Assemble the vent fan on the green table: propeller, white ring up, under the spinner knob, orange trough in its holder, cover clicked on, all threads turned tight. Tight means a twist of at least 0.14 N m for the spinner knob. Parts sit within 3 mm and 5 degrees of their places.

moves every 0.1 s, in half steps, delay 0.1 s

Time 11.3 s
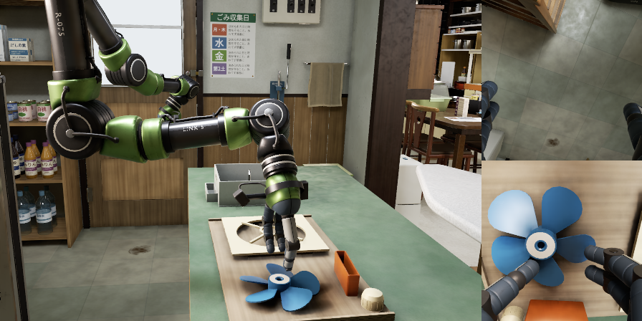C515 R521595434504600506478496597047t500467645i512532647m488532647e428541451 L435596674500600500407500464126t500575645i512426647m488426647e412521606

R489510457
R491524462
R492538475
R497544487
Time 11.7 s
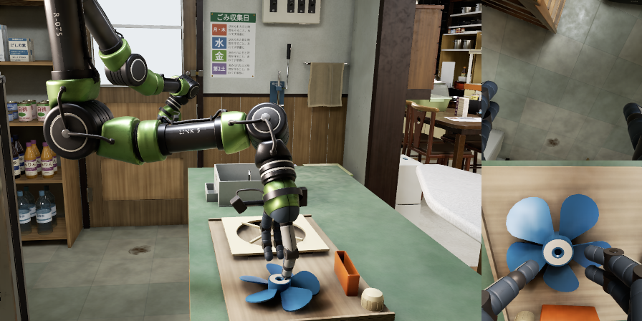C515 R519597428504600506478495597047t500467645i512532647m488532647e427541451 L435596674500600500407500464126t500575645i512426647m488426647e412521606

R498542494
R497534497
R499524498
R499514498
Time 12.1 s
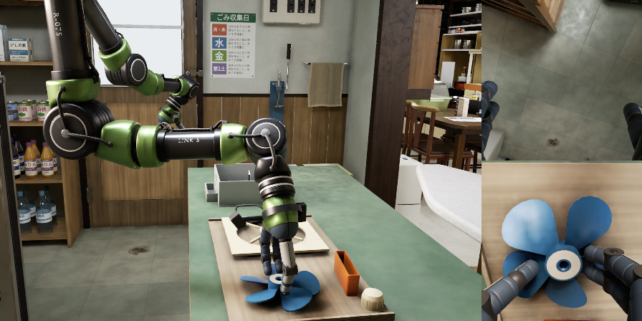C515 R519603427504600506478495597047t500467645i512532647m488532647e427541451 L435596674500600500407500464126t500575645i512426647m488426647e412521606

hold
hold
hold
hold
Rt500508500i500492500m500492500
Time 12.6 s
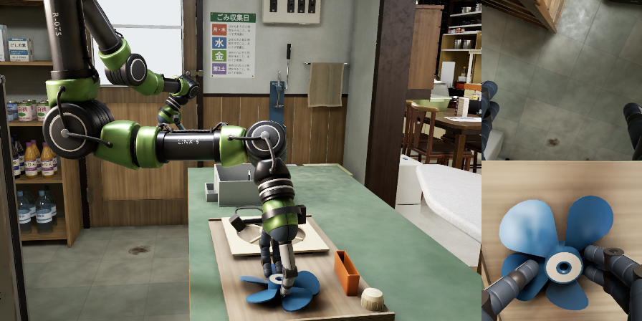C515 R519603427504600506478496597047t500467645i512532647m488532646e427541451 L435596674500600500407500464126t500575645i512426647m488426647e412521606

Rt500502500i500498500m500499500
Rt500507498i500495499m500495499
Rt500511497i500493498m500492498
R497496500t500512497i500492498
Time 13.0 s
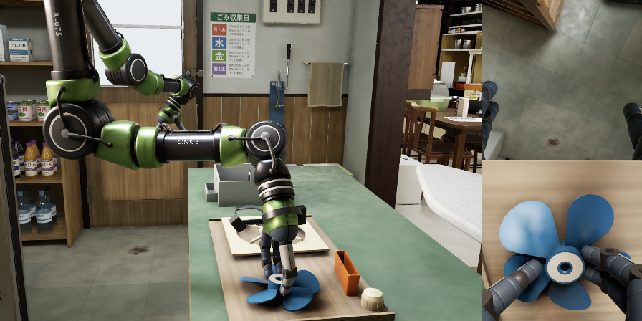C515 R519604427504600505478496597039t500472645i512527646m488528646e427541451 L435596674500600500407500464126t500575645i512426647m488426647e412521606

R497478497i500493499m500492499
R497450500t500507499i500494499m500492499
R498420504500498500500i500494499
R497396524500496500500t500508499i500494499 L497498497
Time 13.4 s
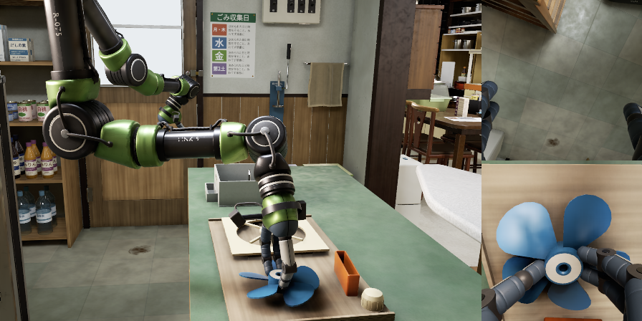C515 R519600427504600505478496597031t500476644i512524646m488525646e427542451 L435596674500600500407500464126t500575645i512426647m488426647e412521606

R496382551500492500500
R494390585500486500500
R491416618500480500500t500509497i500493498m500491498
R488448642500476500500
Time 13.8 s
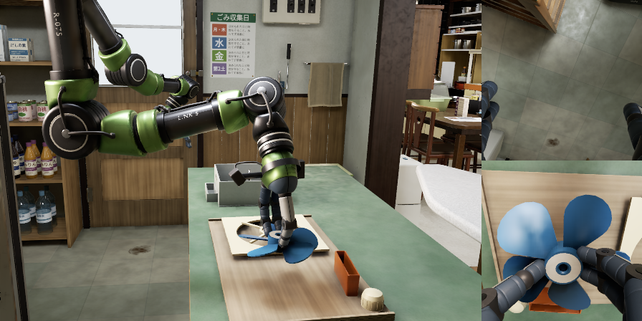C515 R519583436504600505473496596031t500476645i512524646m488525646e427542451 L435596674500600500407500464126t500575645i512426647m488426647e412521606

R487474656500474500500
R488488664501472502500
R487496666501472502500
R487500666501472502500
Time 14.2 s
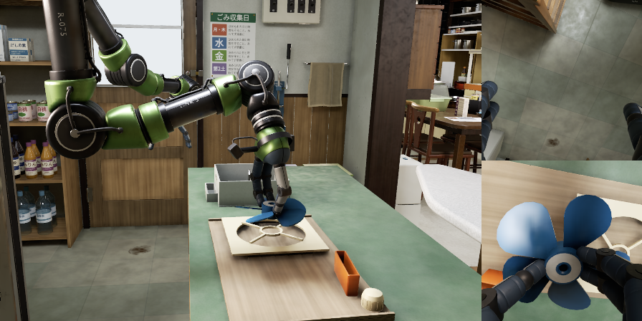C515 R517578460503600505460497592031t500477644i512523646m488525646e426542452 L435596674500600500407500464126t500575645i512426647m488426647e412521606

R487502666501472502500
R487502666501472502500
R487500666503472500500
R487502666503472500500
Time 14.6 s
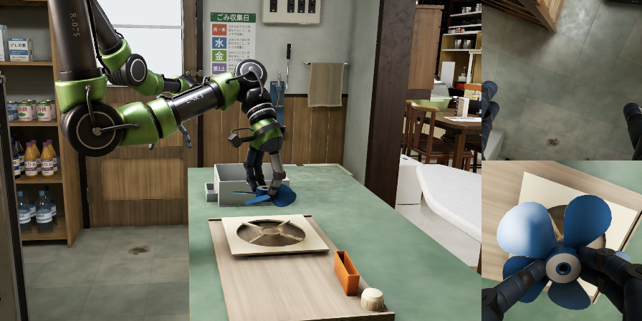C515 R515578485502600505447497585031t500477644i512523646m488525646e431541455 L435596674500600500407500464126t500575645i512426647m488426647e412521606

R487500666503472500500
R489500668503472500500
R490500667503472500500
R489500665501472502500
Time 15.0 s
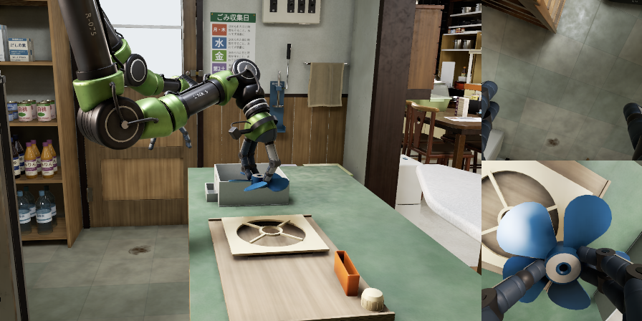C515 R514579511501600505435497576031t500477644i512523646m488525646e438540463 L435596674500600500407500464126t500575645i512426647m488426647e412521606

R489500665503472500500
R486498665503472500500
R486498665503472500500
R488498661503474500500
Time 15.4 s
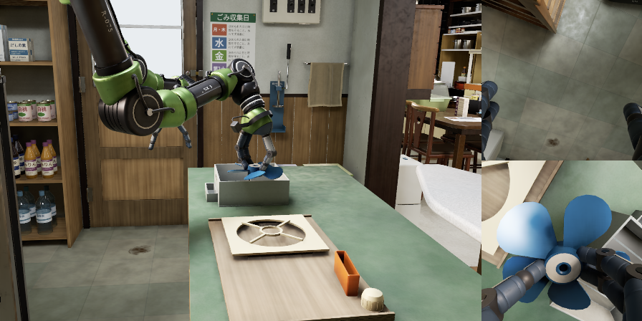C515 R512579537500600506424496565031t500477644i512523646m488525646e445536476 L435596674500600500407500464126t500575645i512426647m488426647e412522606

R489500652503474500500
R490502638502476499500
R490508617502480499500
R492514592502484499500
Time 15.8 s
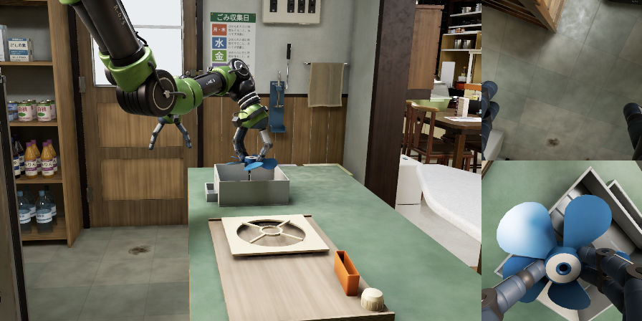C515 R511579561499600506416496554031t500477644i512523646m488525646e450528492 L435596674500600500407500464126t500575645i512426647m488426647e412522605

R493520562503490500500
R496520535503494500500
hold
R498506504
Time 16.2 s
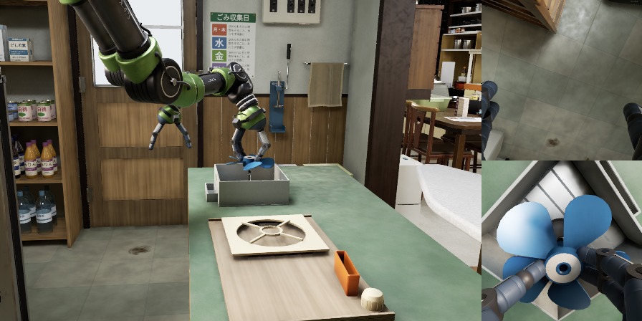C515 R510583571499600506413496549031t500477644i512523646m488525646e452523501 L435596674500600500407500464126t500575645i512426647m488426647e412522605

hold
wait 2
R499500496
R499504496503498497500
R500510494
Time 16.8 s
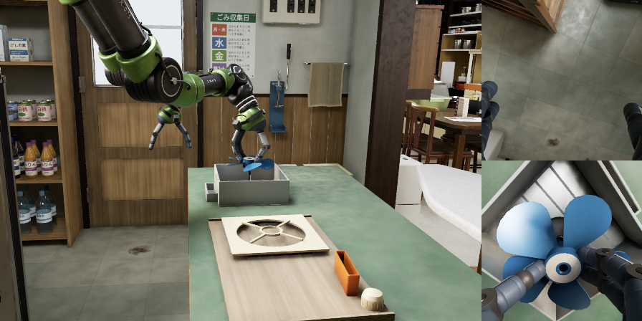C515 R510583572499600507413496549031t500477644i512523646m488525646e452522501 L435596674500600500407500464126t500575645i512426647m488426647e412522605

R500512494503498497500
R499514496
R499514496502500499500i500494499
R497514497
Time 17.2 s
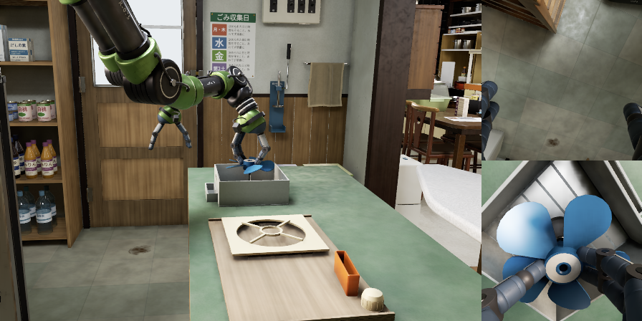C515 R510585571500600508413496548031t500477644i512523646m488525646e452523500 L435596674500600500407500464126t500575645i512426647m488426647e412522605

R497514497
R497514497
R499514496
R500514497
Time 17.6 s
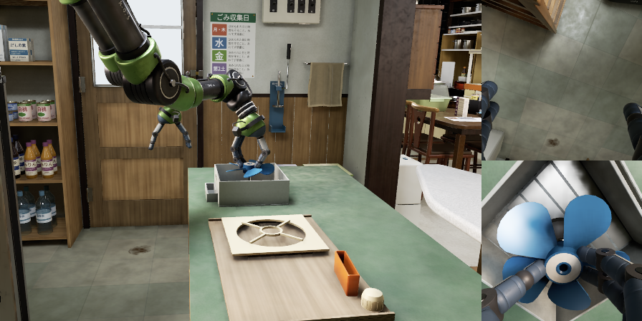C515 R510588572500600508413496548031t500477644i512524646m488525646e452523500 L435596674500600500407500464126t500575645i512426647m488426647e412522605

R500512497
R500512497
R497512497
R497514497
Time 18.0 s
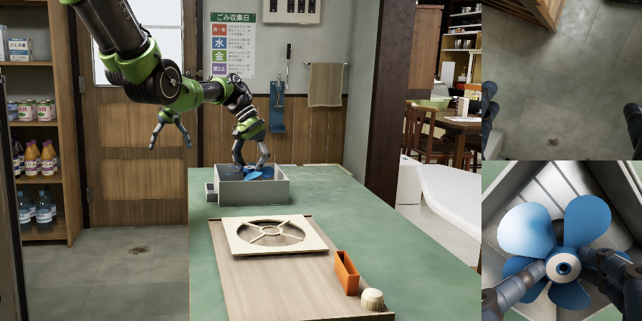C515 R510590571500600508413496548031t500477644i512524646m488525646e452523500 L435596674500600500407500464126t500575645i512426647m488426647e412522605

R497514497
R500514497
R499514496
R499512496
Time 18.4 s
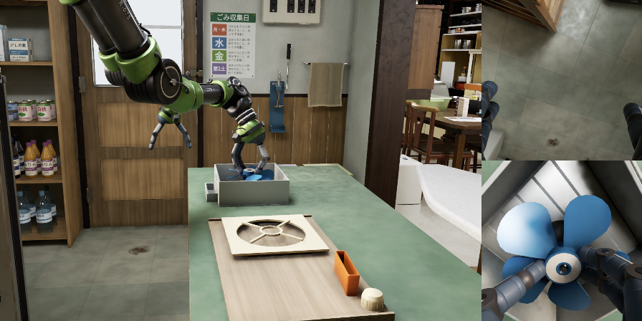C515 R510592571500600508413496548031t500477644i512524646m488525646e452523500 L435596674500600500407500464126t500575645i512426647m488426647e412522605

R497512497
R497512497
R497514497
R499512496
